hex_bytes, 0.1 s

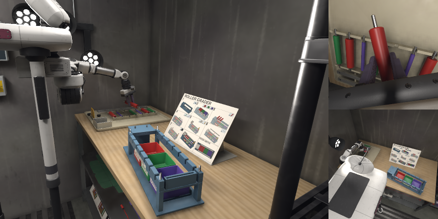R -242 392 1573, 22 97 11, -59 23 -77, 29. Base. Camera 516, 1 27 96, 100 -4 0

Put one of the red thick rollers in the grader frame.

87981B7CE8847AC75DFCA800800800
